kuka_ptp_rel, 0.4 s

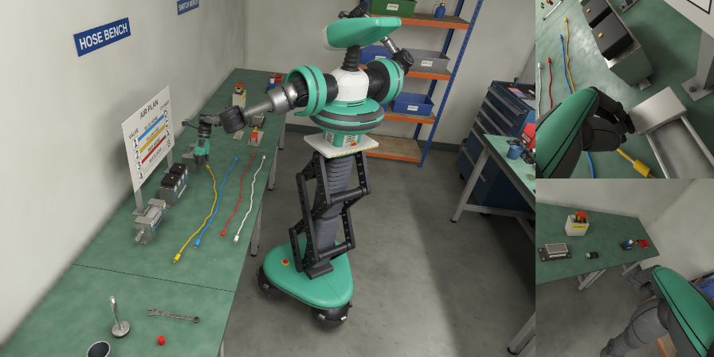R joints 93 64 -52 101 -103 99 -149, 477 -315 568, 0 0 -100, 100 0 0, 96, tips 15 -12 123, 21 106 124, 4 106 125, -13 107 122, -28 104 102. L joints 34 62 -53 70 58 -89 153, 382 529 64, 19 -9 -98, 80 -56 21, 0, tips 15 -60 116, 22 -47 121, 5 -40 116, -10 -41 61, -22 -40 55. Torso joints 403. Base. Camera -1073 979 992, 72 -42 -56, -47 -88 6

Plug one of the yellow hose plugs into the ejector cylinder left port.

R: PTP_REL {A1 0.00, A2 -0.07, A3 -0.03, A4 -0.10, A5 -0.05, A6 -0.02, A7 -0.04}
L: PTP_REL {A1 -0.08, A2 0.41, A3 -3.24, A4 6.74, A5 -6.63, A6 -0.34, A7 -4.71}
L: GRIP(37.1)
L: SET_thumb({thumb_x -4.0, thumb_y 37.2, thumb_z 10.5})
L: SET_index({index_x 5.2, index_y -24.8, index_z 4.1})
L: SET_middle({middle_x -1.2, middle_y -22.8, middle_z 4.4})
L: SET_ring({ring_x 0.0, ring_y 0.1, ring_z 1.5})
L: SET_little({little_x -0.5, little_y 0.9, little_z 1.4})
